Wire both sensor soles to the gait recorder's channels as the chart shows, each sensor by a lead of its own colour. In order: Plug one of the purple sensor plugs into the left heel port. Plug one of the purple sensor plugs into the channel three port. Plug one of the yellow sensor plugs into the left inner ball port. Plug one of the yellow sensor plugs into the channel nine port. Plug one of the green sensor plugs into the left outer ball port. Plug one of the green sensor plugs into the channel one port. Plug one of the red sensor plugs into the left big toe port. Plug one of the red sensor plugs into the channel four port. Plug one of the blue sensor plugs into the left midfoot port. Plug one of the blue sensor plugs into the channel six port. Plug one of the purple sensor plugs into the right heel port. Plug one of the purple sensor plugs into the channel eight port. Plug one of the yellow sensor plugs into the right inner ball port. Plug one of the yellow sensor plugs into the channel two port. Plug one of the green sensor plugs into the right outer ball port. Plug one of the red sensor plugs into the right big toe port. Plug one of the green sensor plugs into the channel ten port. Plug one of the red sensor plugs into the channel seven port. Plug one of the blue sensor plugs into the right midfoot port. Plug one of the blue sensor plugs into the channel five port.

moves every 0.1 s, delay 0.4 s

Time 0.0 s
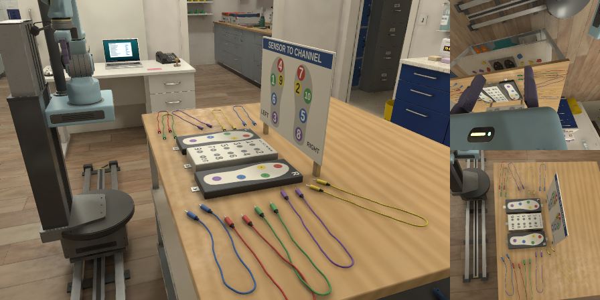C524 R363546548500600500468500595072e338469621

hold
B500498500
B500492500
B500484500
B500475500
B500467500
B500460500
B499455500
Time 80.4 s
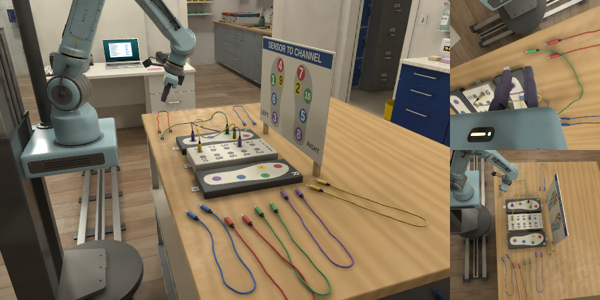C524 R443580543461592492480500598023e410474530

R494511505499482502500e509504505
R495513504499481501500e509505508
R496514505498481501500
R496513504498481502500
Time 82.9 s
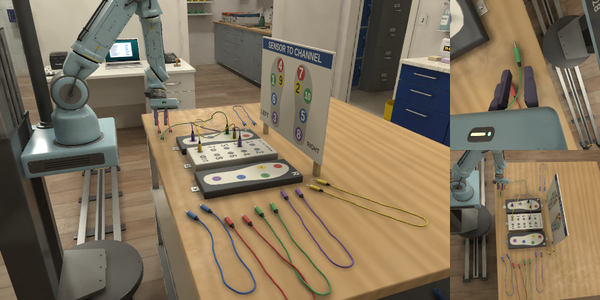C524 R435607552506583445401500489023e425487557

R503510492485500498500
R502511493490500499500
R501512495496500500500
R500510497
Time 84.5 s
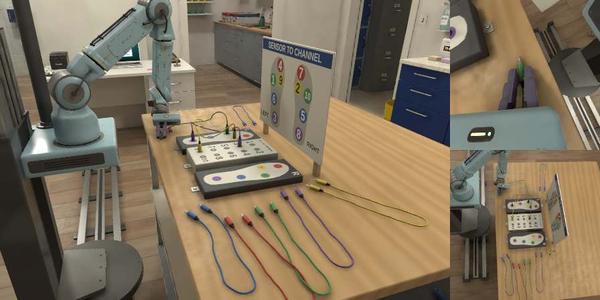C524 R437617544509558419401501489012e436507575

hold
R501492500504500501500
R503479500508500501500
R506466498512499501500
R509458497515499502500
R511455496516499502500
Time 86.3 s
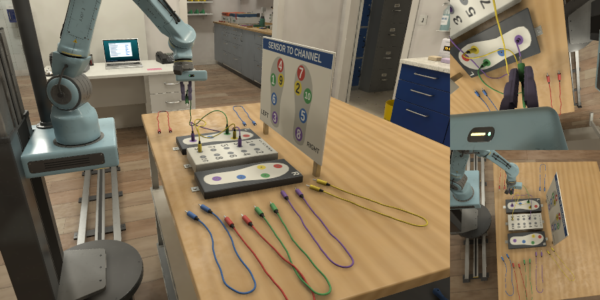C524 R464579534504597474401500484011e408473527

R548501479519498504500
R549502479519498504500
R546504480518499504500
R542513482518499504500
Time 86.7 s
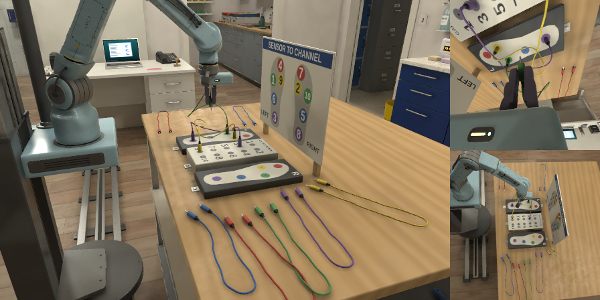C524 R488579524499600505402500481011e422481512

R536525485518498504500
R523534491516499504500
R511538497514500504500
R503533501509500502500
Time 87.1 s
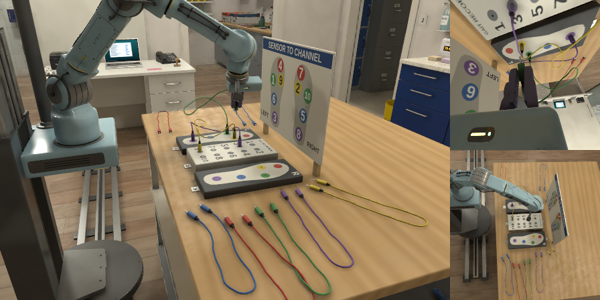C524 R509579515493594532402500479011e438498496

R500527501505500501500
R499514502
hold
R500501500
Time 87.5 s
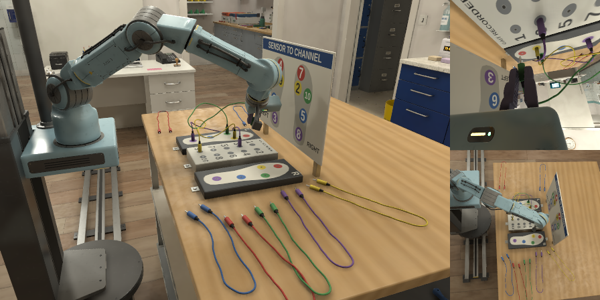C524 R520591510487583554403500477011e450520486

hold
hold
hold
R501505500
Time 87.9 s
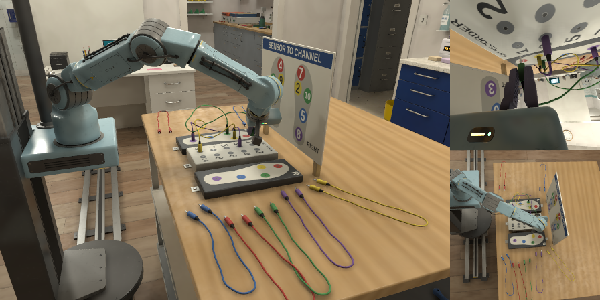C524 R520599511486581557403500477011e452525484

R501509500
R501510500
R500508500
R500508500
R500508499
R500509499
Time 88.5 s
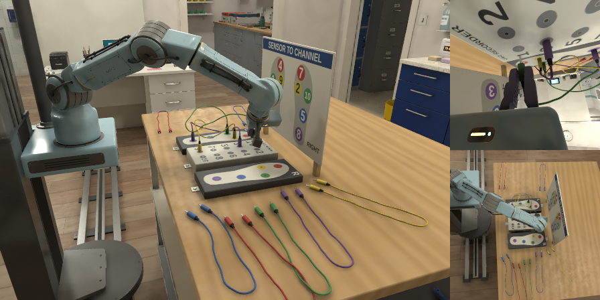C524 R520600511486581557403500477011e453527484

R500511500
R500512500
R500511500
R500511500
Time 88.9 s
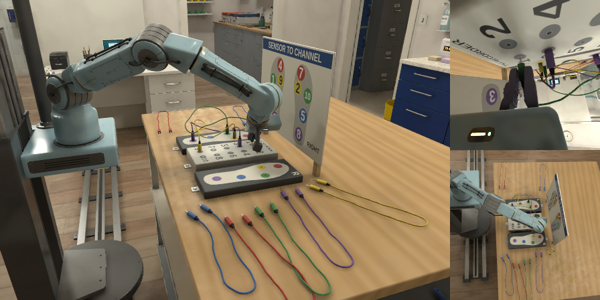C524 R520604511487581557403500477011e453529483

R500507500
R500503500
R500500500
R500499500
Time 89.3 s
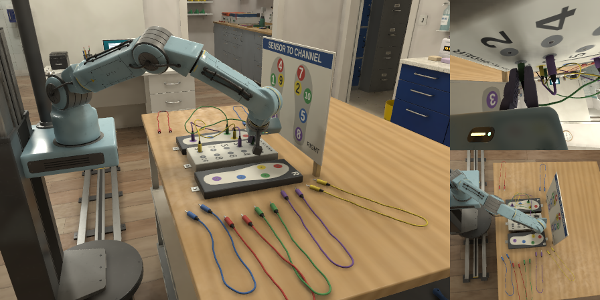C524 R520607510487580558403500477011e454531483

hold
hold
R500499500500500500513
hold
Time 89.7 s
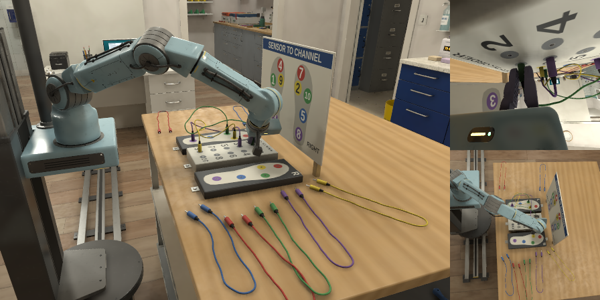C524 R520607511486581558403500477011e454531483

hold
hold
R499495499
R497486497
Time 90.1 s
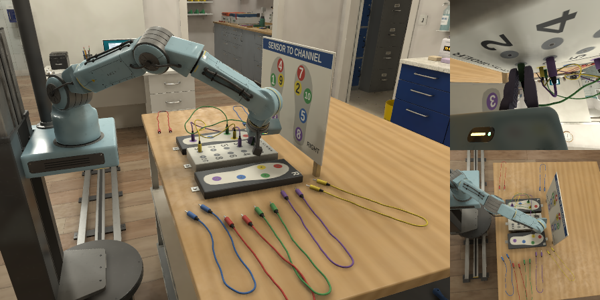C524 R520607511486581557403500477014e454530483

R497475497
R499465498
R498458501499499500500
R495454504497500500500
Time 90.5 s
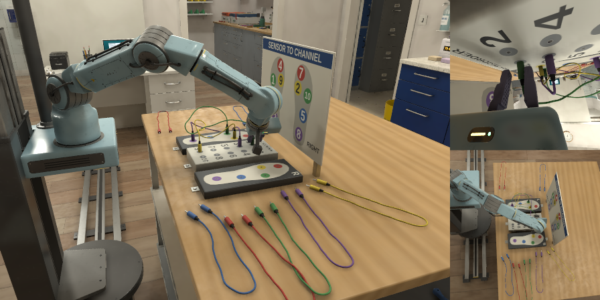C524 R520605510486581557403500477024e454530483

R486460511494500499500
R474474521489500497500
R465487528486500497500
R461495530485501497500
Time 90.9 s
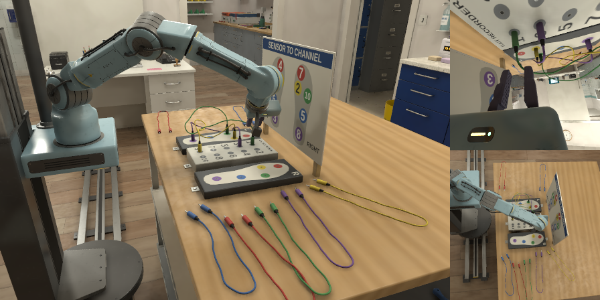C524 R519592510486581557403500477024e450521484

R461500530485501496500
R459500531484500496500
R460500532484500497500
R460500531485500497500
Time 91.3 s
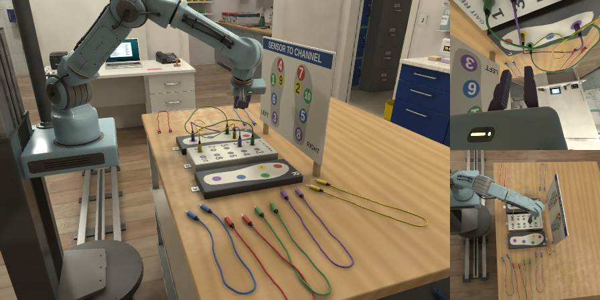C524 R507579519490590542403500477024e440502492

R469500524488500497500
R486500511
hold
R500501499500500501500
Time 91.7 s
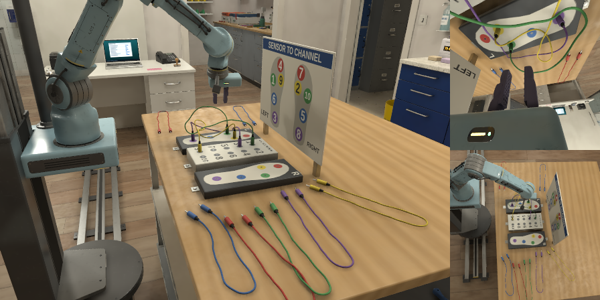C524 R491580531495597522402500478024e427486507

hold
R496500504498500500500
R488500510495500499500
R478500517492500498500
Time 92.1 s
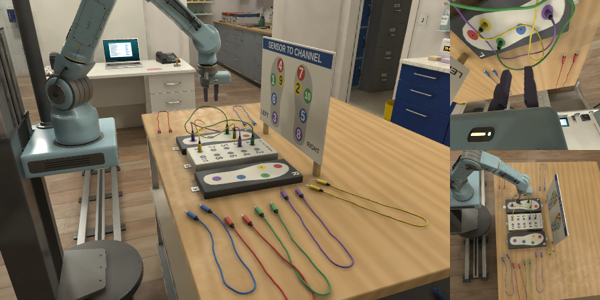C524 R483580537498599512402500478024e421480515

R471500522489500498500
R466499526487501497500
R464499528486501497500
R462501529486500497500
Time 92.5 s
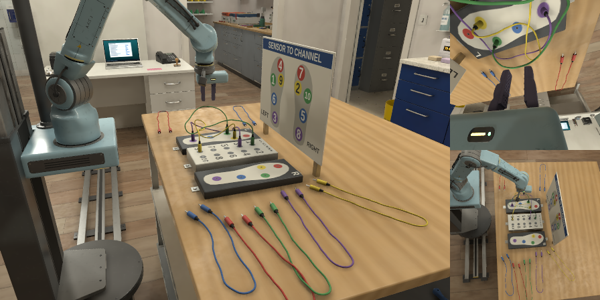C524 R479580540498600507402500478024e420479518

R463503529485500497500
R465509527485501497500
R466518526485501497500
R471528522486500498500
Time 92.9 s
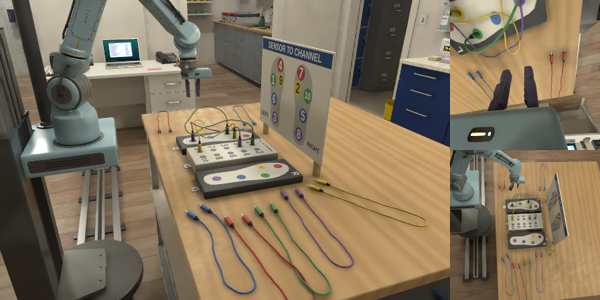C524 R464580551503599488402500479024e411474530

R476535518486500498500e525519537
R482537514487501497500
R485536511488501497500
R487531508489501498500
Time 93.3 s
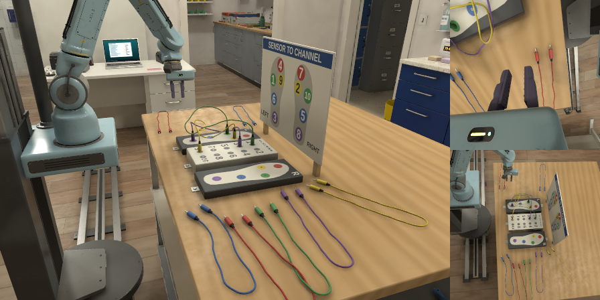C524 R449585563507594466402500480024e407474542

R489526507491500499500
R493517505494500499500
R497507502
hold
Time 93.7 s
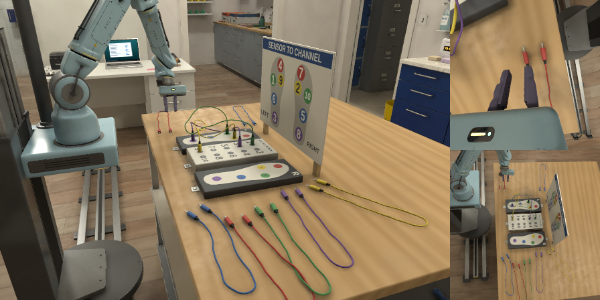C524 R441601568510585448402500481024e418484560

hold
hold
R501504496494499499500
R503509492487498497500
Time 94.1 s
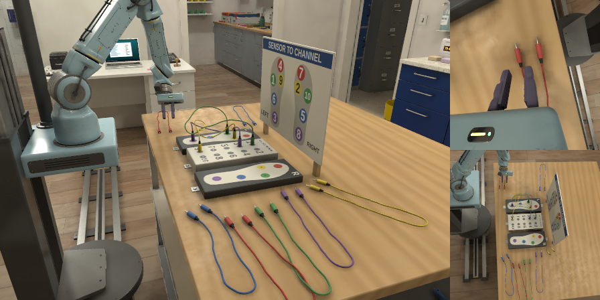C524 R439607570511581442402500481024e421491570

R504511491484498497500
R503510490484498496500
R503510491484498496500
R503511493485498497500
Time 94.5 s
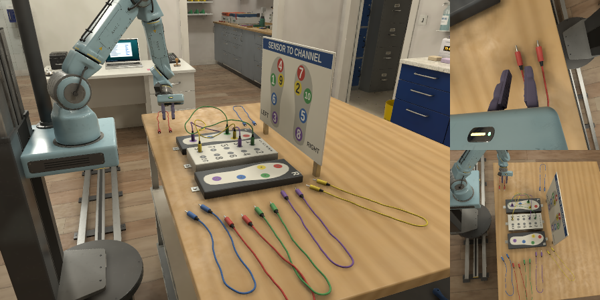C524 R439608569513577438402500480024e422492572

R502512494490499498500
R501512494495499499500
R500509497
R500507500
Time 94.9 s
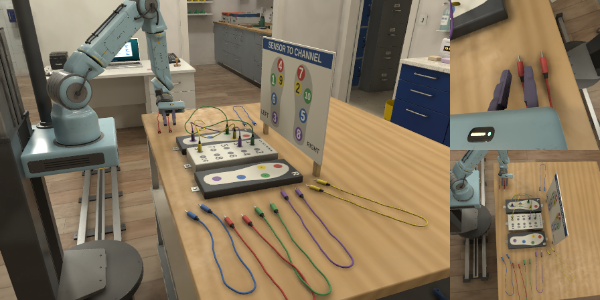C524 R441613565518559422403500478024e424503584

hold
R500503500500500500477
hold
hold
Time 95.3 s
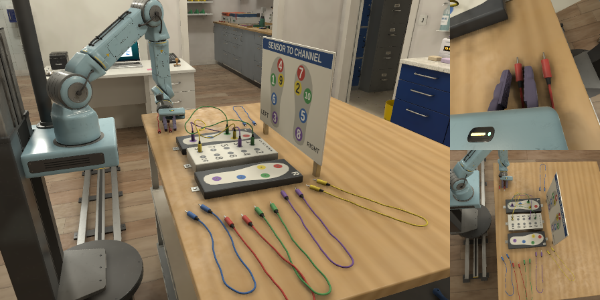C524 R441617563520553418403500477024e425510590

hold
hold
hold
hold
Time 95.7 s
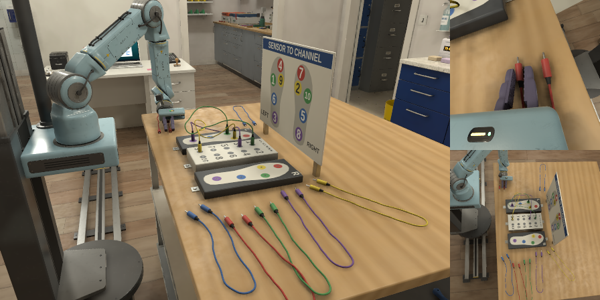C524 R441617563520552417403501477012e425511591

hold
R501493500504501501500
R503481500507502502500
R505469498511504503500
R507463498514506503500
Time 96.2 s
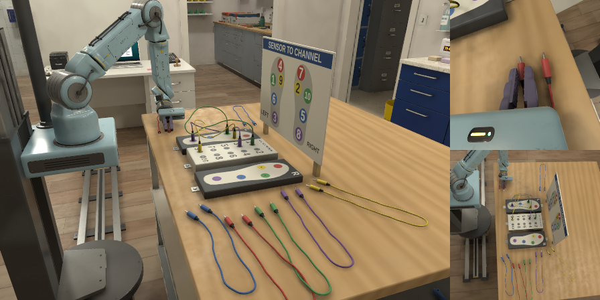C524 R441617563520552417403501477011e425511591

R509460497516507503500
R511459497516507502500
R513459497517508502500
R515460496517508502500
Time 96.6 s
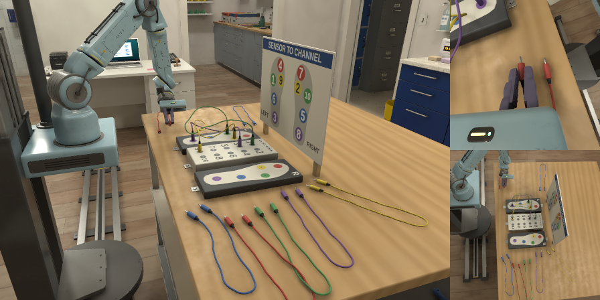C524 R443607563515563424402500481011e424501582

R521464493517507501500
R528471490516507500500
R535480488517507500500
R539489486517507500500
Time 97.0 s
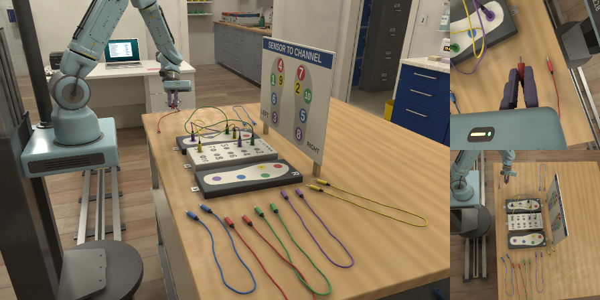C524 R448590562505581441400500492011e416483560

R541496485517507500500
R542500485517507499500
R543501485517507498500
R542501486517507497500
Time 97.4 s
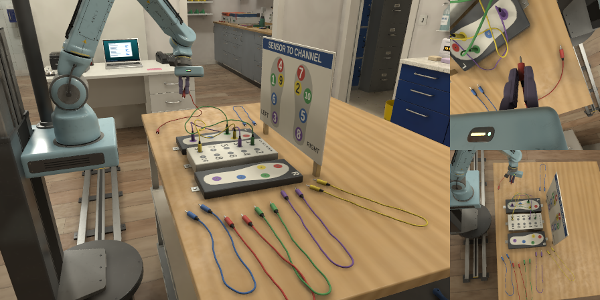C524 R461578557499593463400500503011e411476545

R543501485517507497500
R542501485516507497500
R544501485517507496500
R543501486517507496500
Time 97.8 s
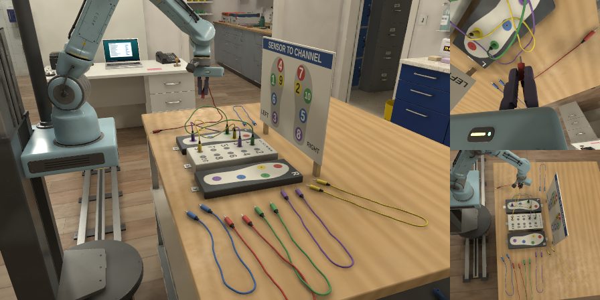C524 R477578551498599485401499512011e418478535

R542505485517507496500
R540512486517507495500
R532524490516507495500
R523533494516507495500
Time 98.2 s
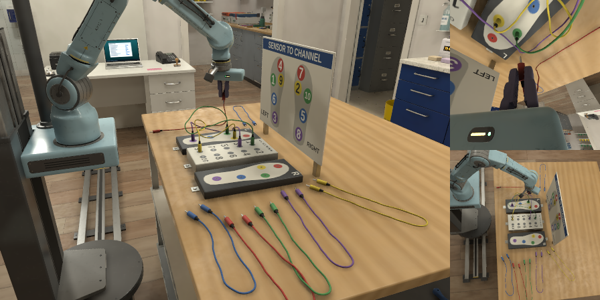C524 R498578544503599513403500523011e428484524

R513537499515505494500
R505536501513503495500
R500530503508502497500
R499524503504501499500
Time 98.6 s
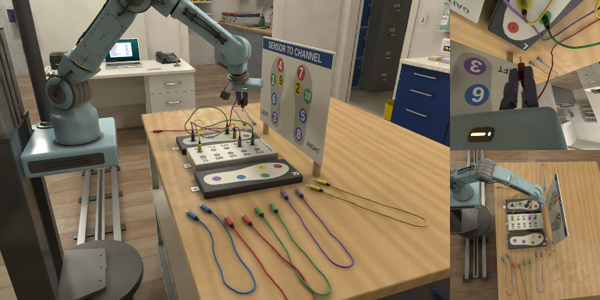C524 R514585539512593535406500533011e438494511

R499514502
hold
hold
hold
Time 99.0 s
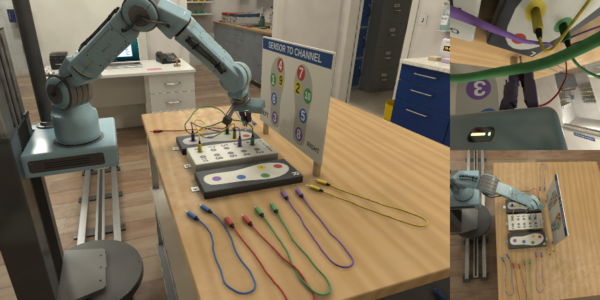C524 R516599539519585549407500537011e445505498

hold
R500506499
R500511499
R500511499
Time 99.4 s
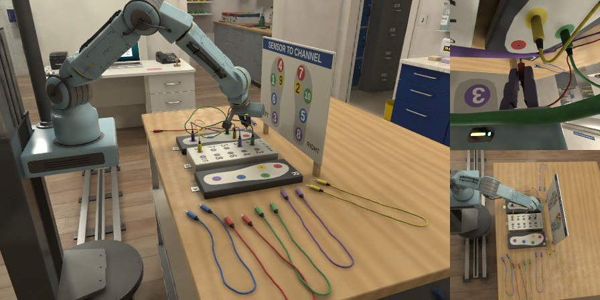C524 R516601539519585549407500537011e446507496

R500509500
R500508500
R500508500
R499508500
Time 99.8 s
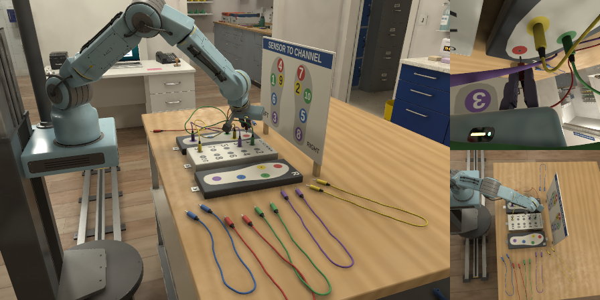C524 R516604539519585549407500537011e447508496

R500510500
R500512500
R500511500
R500511500
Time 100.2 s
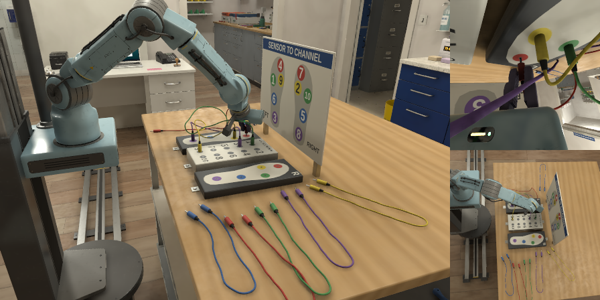C524 R516607539519585549407500537011e448510495

hold
R500503500
R500499500
hold
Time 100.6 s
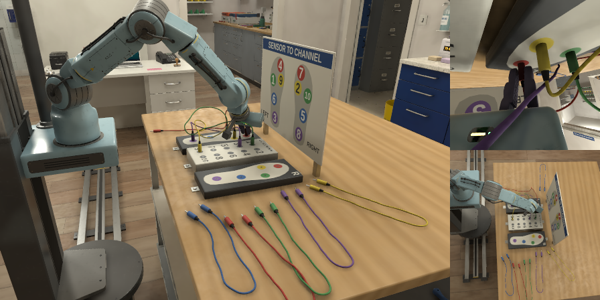C524 R516610539520584550407500537011e449512494

hold
hold
hold
R500499500500500500512
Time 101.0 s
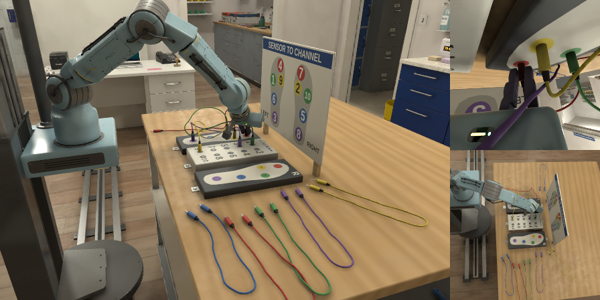C524 R516610539519585549407500537011e449512494

hold
R500499500
hold
R499496500
R497489499
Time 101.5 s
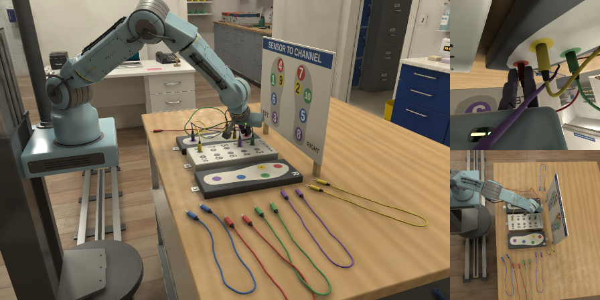C524 R516610539519585549407500537016e449512495

R496481499
R497474500
R499468500
R500462500
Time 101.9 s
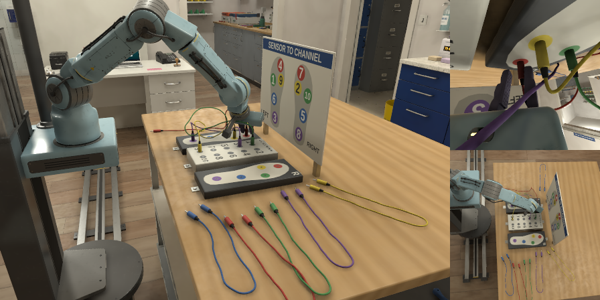C524 R516609539519585549407500537023e449512495

R501460500
R500462500
R500467500
R500472500
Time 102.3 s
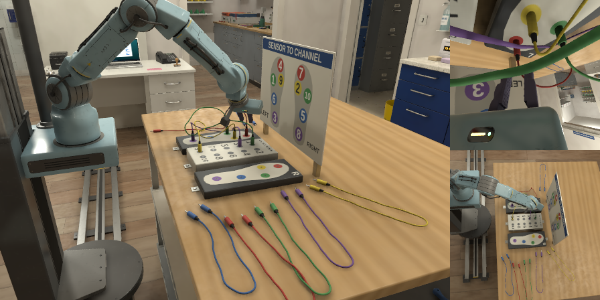C524 R515598539519585549407500537023e444505496

R500480500
hold
hold
hold
